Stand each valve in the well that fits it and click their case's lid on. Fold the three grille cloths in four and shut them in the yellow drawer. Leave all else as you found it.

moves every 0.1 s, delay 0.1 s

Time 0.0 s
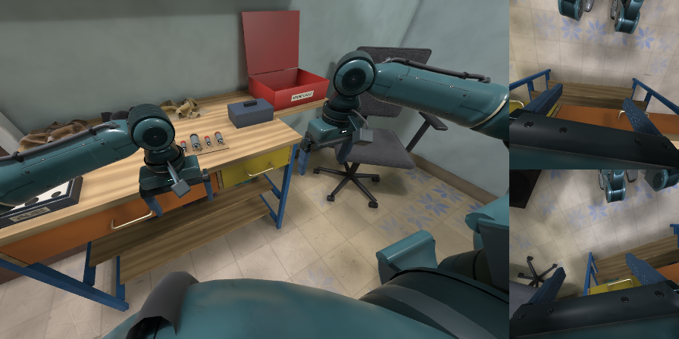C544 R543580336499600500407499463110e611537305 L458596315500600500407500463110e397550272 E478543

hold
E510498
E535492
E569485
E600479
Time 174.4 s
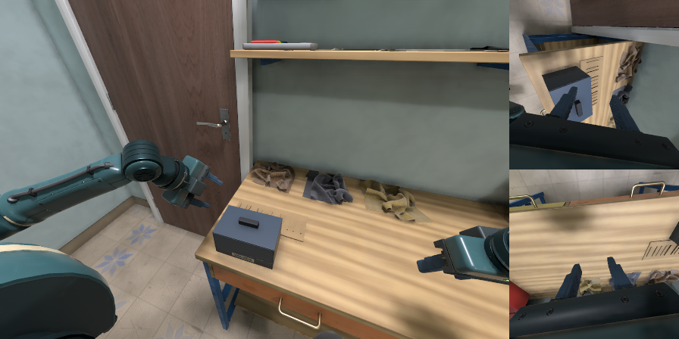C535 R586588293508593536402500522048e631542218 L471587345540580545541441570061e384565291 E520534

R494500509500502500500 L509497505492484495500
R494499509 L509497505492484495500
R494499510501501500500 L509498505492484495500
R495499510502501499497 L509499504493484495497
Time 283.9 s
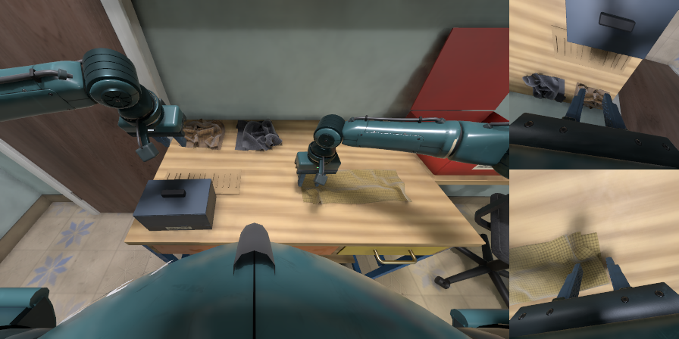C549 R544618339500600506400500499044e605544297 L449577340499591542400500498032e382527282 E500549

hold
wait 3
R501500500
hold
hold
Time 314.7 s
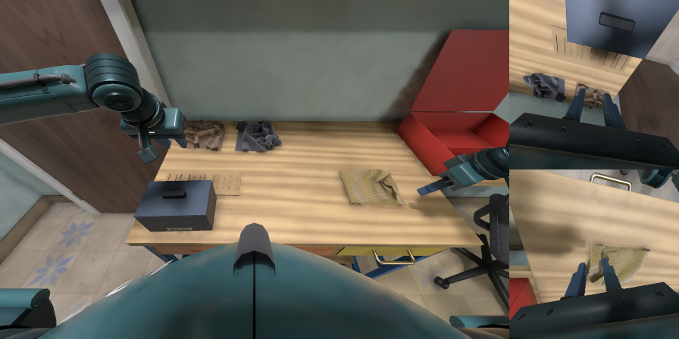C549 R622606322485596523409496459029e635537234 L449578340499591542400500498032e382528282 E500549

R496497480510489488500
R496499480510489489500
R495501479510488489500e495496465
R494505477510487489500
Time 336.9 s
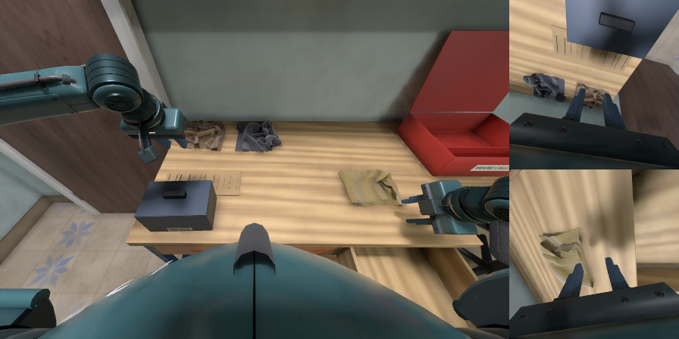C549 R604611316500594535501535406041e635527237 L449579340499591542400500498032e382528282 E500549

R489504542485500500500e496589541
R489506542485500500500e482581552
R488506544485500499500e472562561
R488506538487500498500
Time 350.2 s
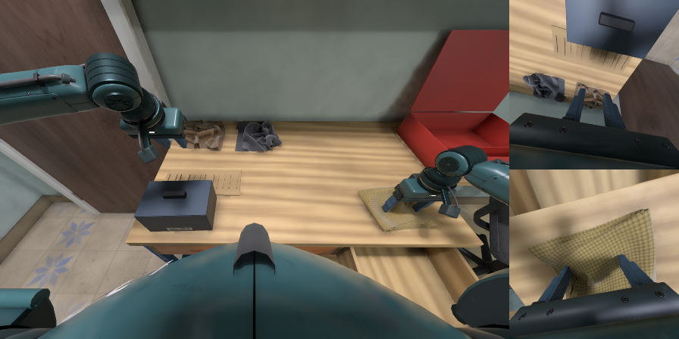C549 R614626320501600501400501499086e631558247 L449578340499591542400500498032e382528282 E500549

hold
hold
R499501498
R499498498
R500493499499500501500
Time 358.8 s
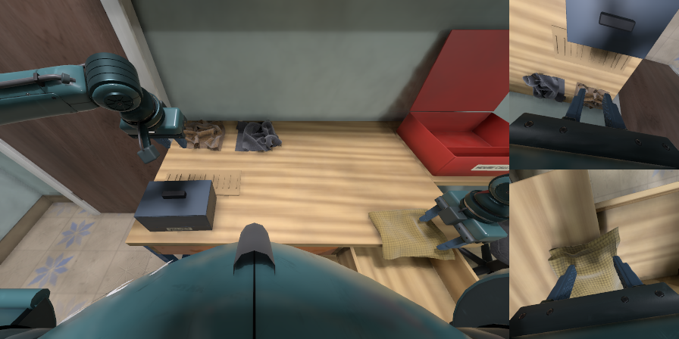C549 R622619298500600505501505400067e632515237 L449578340499591542400500498032e382528282 E500549

R494488477516500500495
R494492474518500500500e484465478
R494493474519500501497e488482466
R493496477518500501500
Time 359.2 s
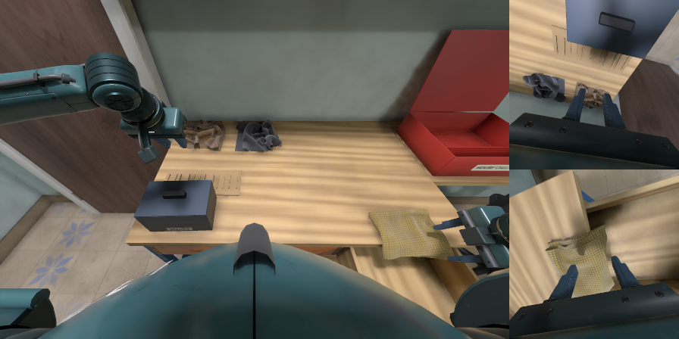C549 R620614288501596529501529404059e626500227 L449578340499591542400500498032e382528282 E500549

R493500481516500501500
R494503483515500500500
R495506485515500500500e490531444
R495508486516500500497e485534448
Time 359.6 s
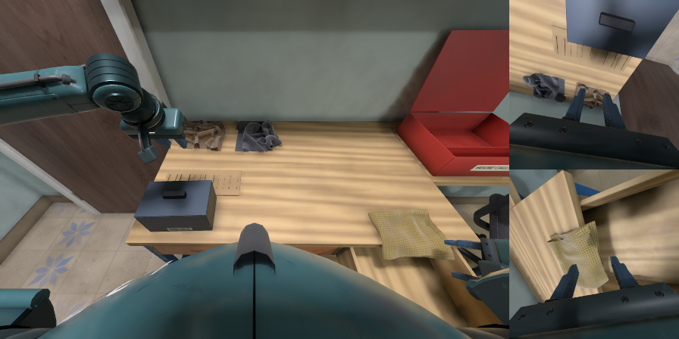C549 R618614280500586552501552414059e622511202 L449579340499591542400500498032e382528282 E500549

R496509486516500500500e478539447
R495511485517500500500
R495510487516500500500
R496509489512499500500
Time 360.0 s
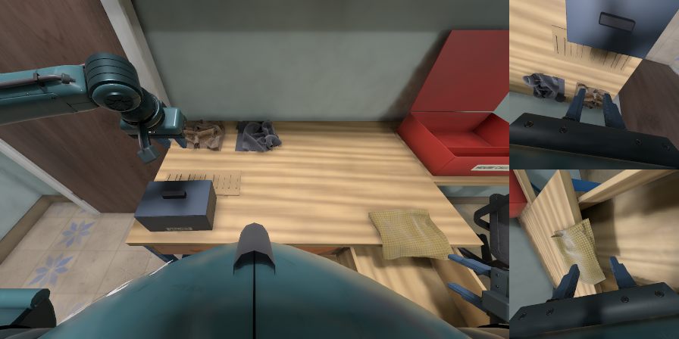C549 R616619273500570571500571430056e611528180 L449578340499591542400500498032e382528282 E500549

R497506493508499500500
R498503496504500500500
hold
R500501500500500500500
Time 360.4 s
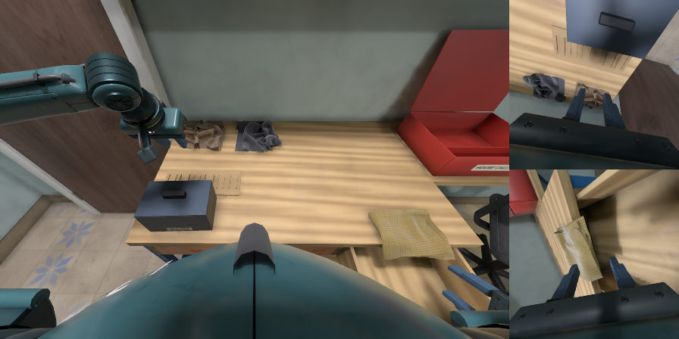C549 R614621270499562578501578438056e606533175 L449578340499591542400500498032e382528282 E500549

hold
R500500500
hold
hold
Re503496502
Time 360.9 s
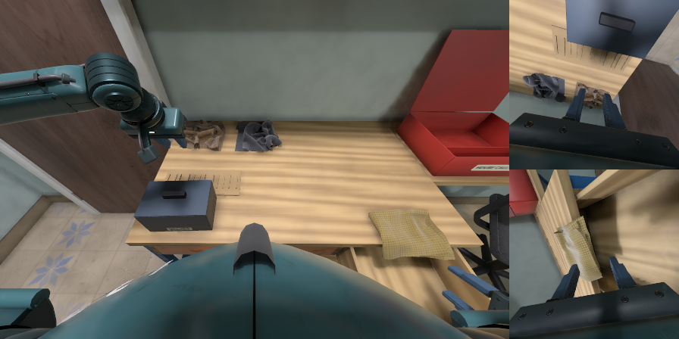C549 R614621270499562578501578438056e606534175 L449578340499591542400500498032e382528282 E500549

hold
Re505496505
hold
R500500500e507492506
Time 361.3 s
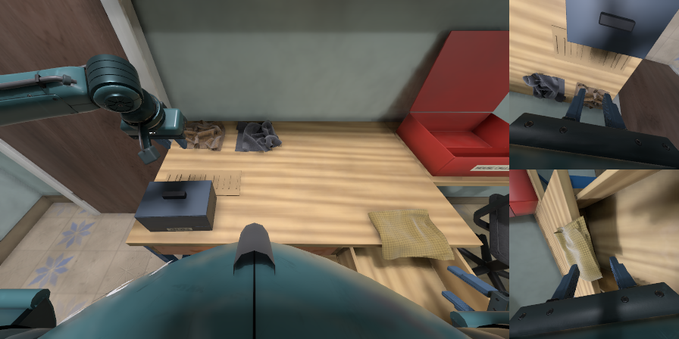C549 R614621270499562578501578438056e608532177 L449579340499591542400500498032e382528282 E500549

Re509490508
hold
Re508492508
R500500499500500501500e512489514
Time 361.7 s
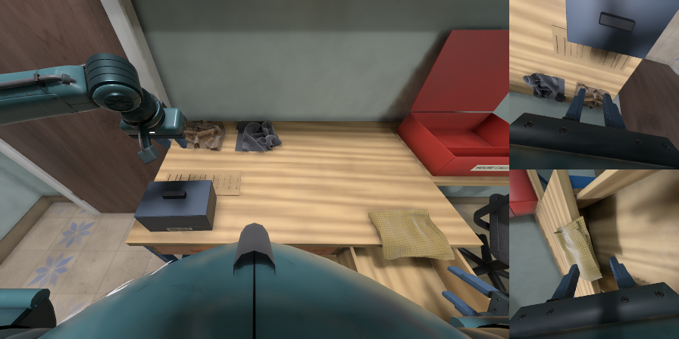C549 R615621270500562578501578438056e611529180 L449579340499591542400500498032e382528282 E500549

Re515485518
R500500500e517485523
Re518484526
Re518485529
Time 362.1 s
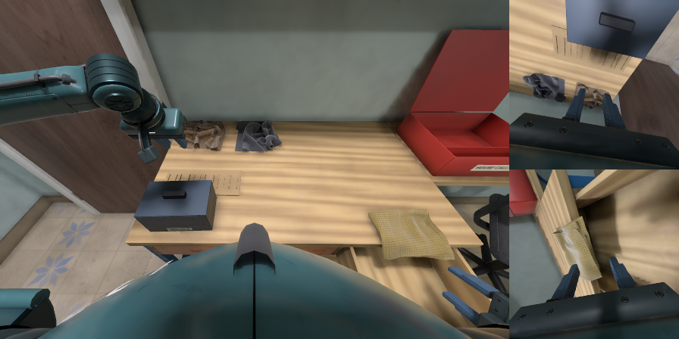C549 R614621270499562578500578438056e618522190 L449579340499591542400500498032e382528282 E500549

R500501500e512491520
Re504498507
hold
hold
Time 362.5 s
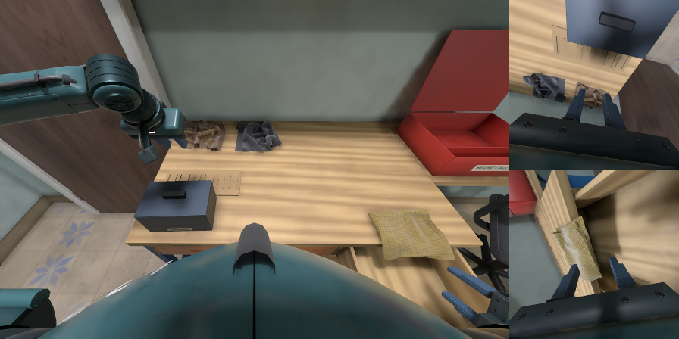C549 R615621270499562578501578438056e621520195 L449579339499591542400500498032e382528282 E500549

hold
R500501502502500500500
R500503504505500500505
R500507508510500500500
R500509511515500500507e521522531
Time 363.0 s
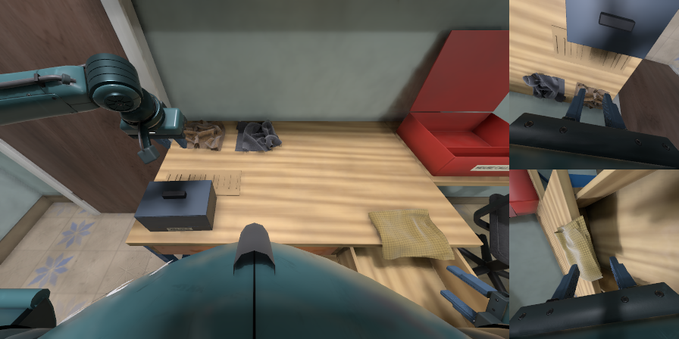C549 R615622272499558582501582442061e623524197 L449579340499591542400500498032e382528282 E500549

R501509511515500500500e533518568
R501510510513501500500e530521579
R500509512512501500500e518527562
R500507515510501500500e508527543
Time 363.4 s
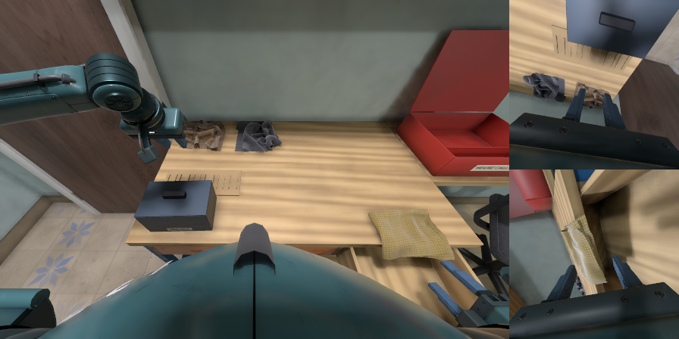C549 R614626277499539592500592461066e634534224 L449579340499591542400500498032e382528282 E500549

R500506519506501500500e504519529
R500506522e502511517
R500504524501500500500e501506510
R499504523e500506508
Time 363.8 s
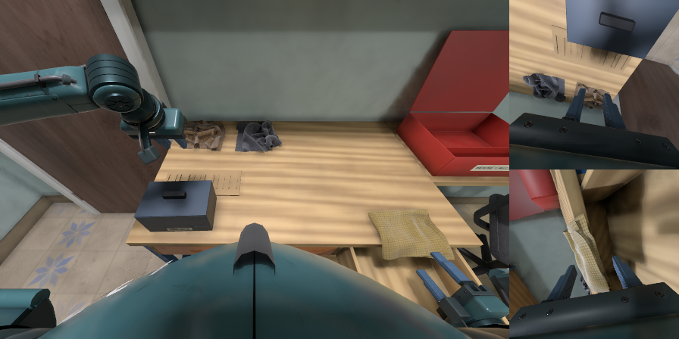C549 R614629285499532595500595468066e635540234 L449579340499591542400500498032e382528282 E500549

R500503520e500505506
R500502514e500503504
R500501507e500502502
R500501502e500500501
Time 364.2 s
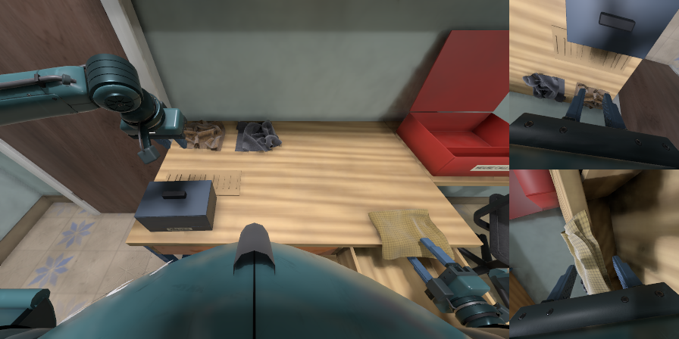C549 R614630293499531595500595469066e635541236 L449579340499591542400500498032e382528282 E500549

hold
R500500500
hold
R500500500500500500493
R500499499
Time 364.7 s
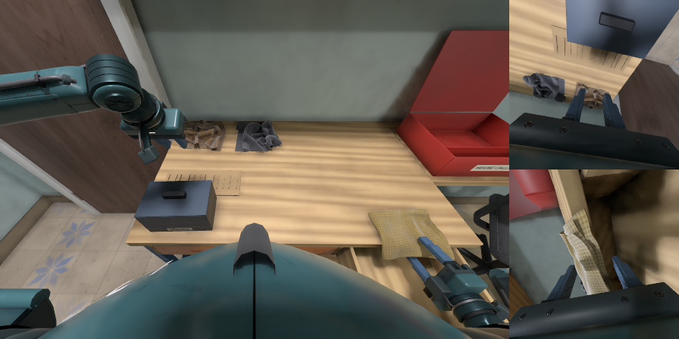C549 R614630293499531595500595469062e635541236 L449579340499591542400500498032e382528282 E500549

R500497498500500500487
R500497498
R500497498500500500489
R500497498
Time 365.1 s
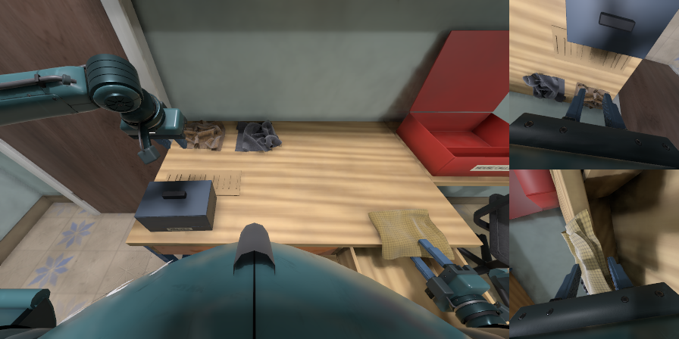C549 R614629292499531595500595469040e635540234 L449579340499591542400500498032e382528282 E500549

R500497498500500500486
R500497498
R500497498500500500484
R499498497e501497500
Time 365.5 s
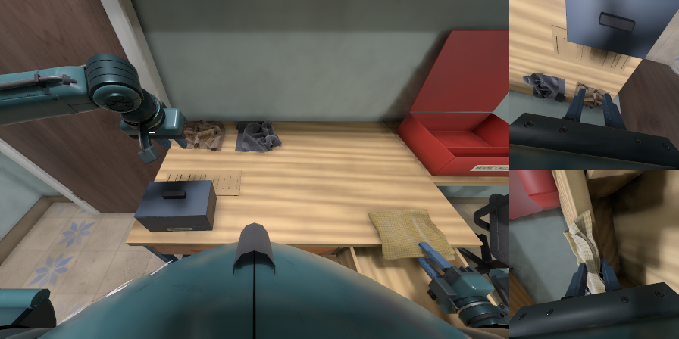C549 R614628291499531595500595469018e635539233 L449579340499591542400500498032e382528282 E500549

R500498498e501498502
hold
R500500500
hold
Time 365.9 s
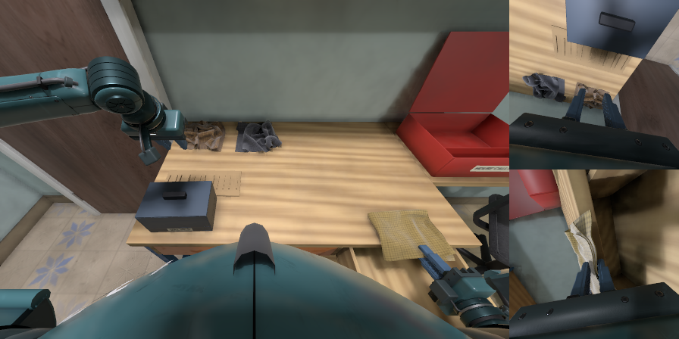C549 R616629289499531595500595469015e636540231 L450580338499591542400500499032e383529281 E500549

hold
hold
hold
R500500500500500500495
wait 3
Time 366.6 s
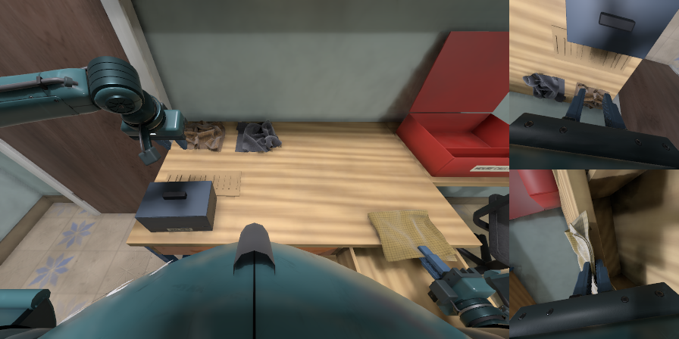C549 R616629289499531595500595469010e636539231 L450580338499591542400500499032e383529281 E500549

R500500500500500500497
hold
hold
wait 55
R500500498499500500500
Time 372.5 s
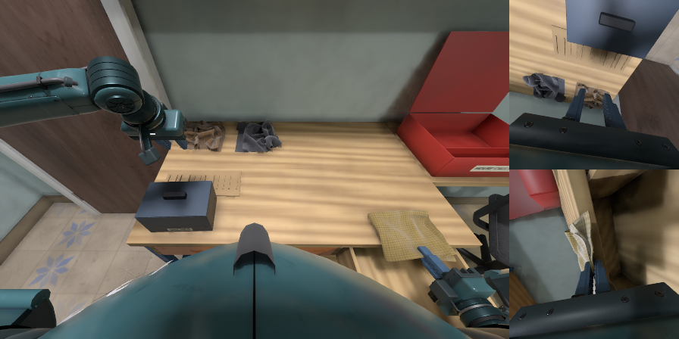C549 R616629289499531595500595469006e636539231 L450580338499591542400500499032e383529281 E500549

R500500495497500500500
R499499489493500500500
R499499484490500500500e499482486 Le501500500
R499498482489500500500e498479490
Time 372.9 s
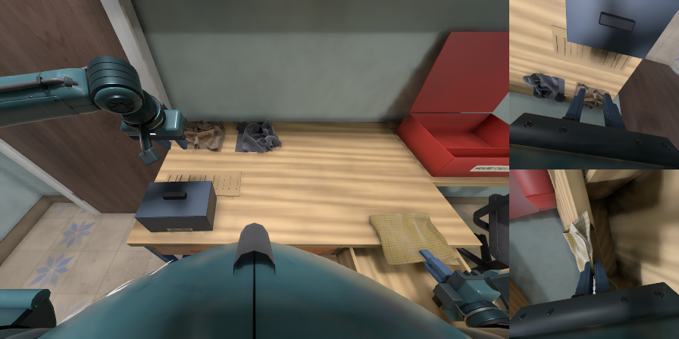C549 R615628284500540592500592460005e636535226 L450580338499591542400500499032e383529281 E500549

R499499481489500500500e498478490
R499499481489500500500e497479490
R498499481488499500500e495480488
R498499480487499500500e494478487
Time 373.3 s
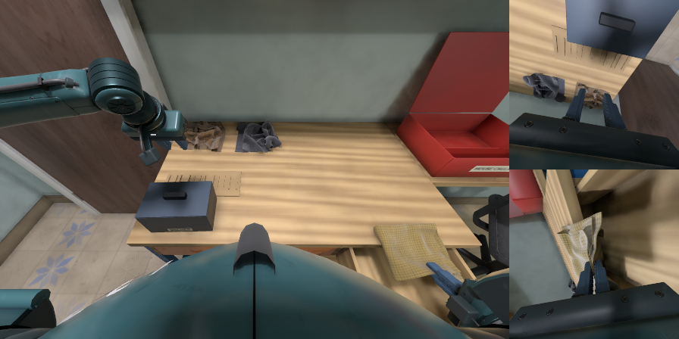C549 R615628276499556583500583444005e635526222 L450581338499591542400500499032e383529281 E500549

R499499480486500500500e494476490
R499500479485500500500e493478491
R499500480485500500500
R499500480485500500500
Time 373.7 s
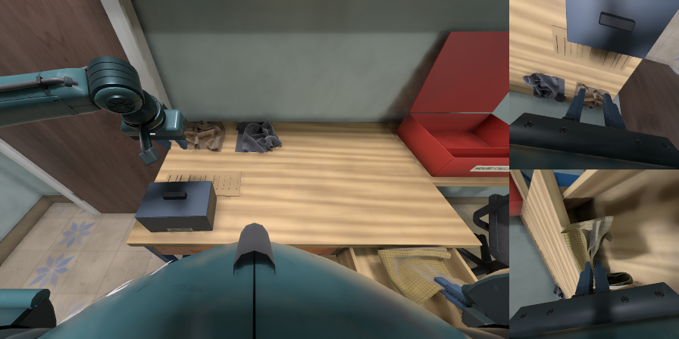C549 R615628267500572569500569428005e632516218 L450580338499591542400500499032e383529281 E500549

R498500481486500500500
R498500486490499500500
R499500492494499500500
hold
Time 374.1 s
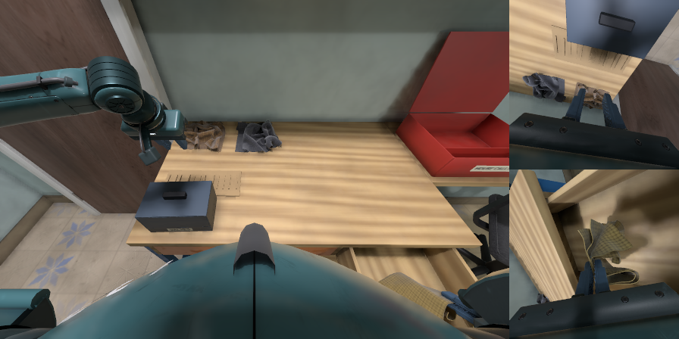C549 R614628261500582557501557418005e630510217 L450580338499591542400500499032e383529281 E500549

R500500499
hold
hold
hold
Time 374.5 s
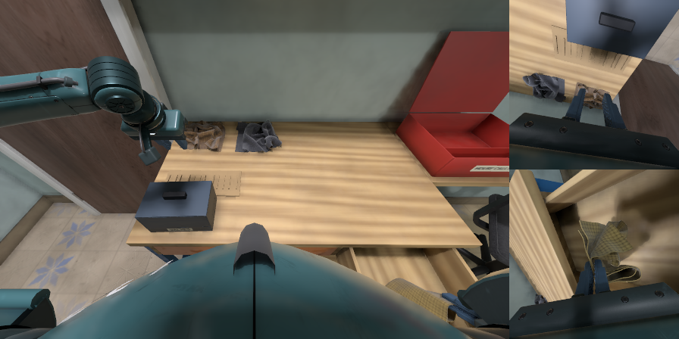C549 R614628261500582557501557418005e630510217 L450580338499591542400500499032e383529281 E500549

hold
hold
hold
hold
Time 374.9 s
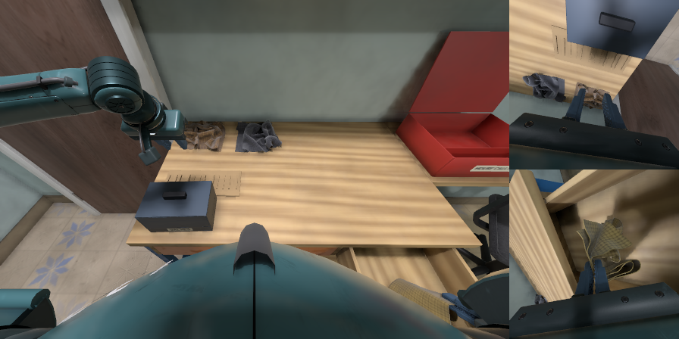C549 R614628261500582557501557418005e630510217 L450580338499591542400500499032e383529281 E500549

hold
hold
hold
hold
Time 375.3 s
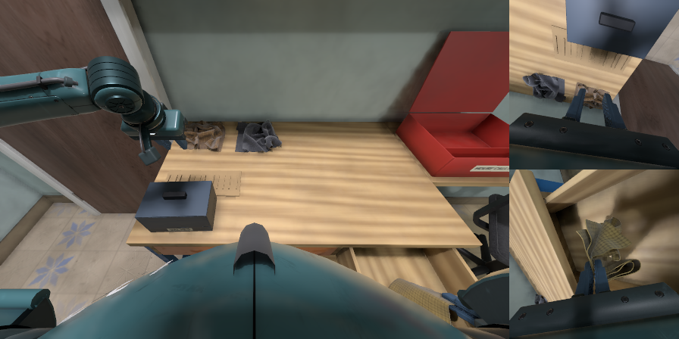C549 R614628261500582557501557418005e630510217 L450580338499591542400500499032e383529281 E500549

hold
hold
hold
hold
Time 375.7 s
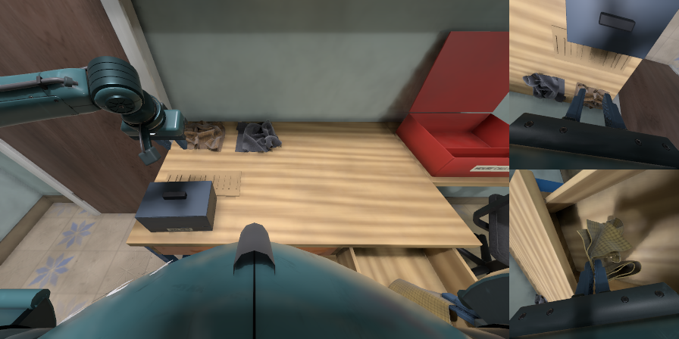C549 R614628261500582557501557418005e630510217 L450580338499591542400500499032e383529281 E500549

hold
hold
hold
hold
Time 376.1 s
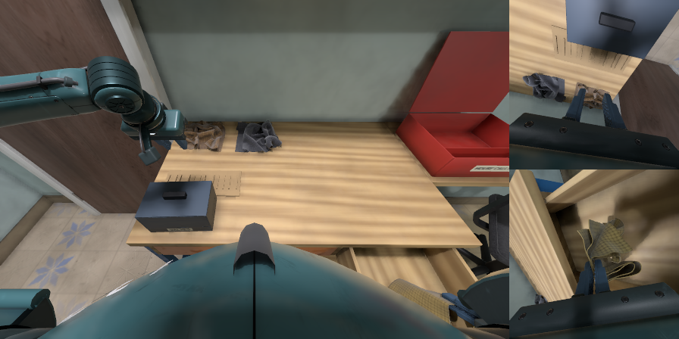C549 R614628261500582557501557418005e630510217 L450580338499591542400500499032e383529281 E500549

hold
hold
hold
hold
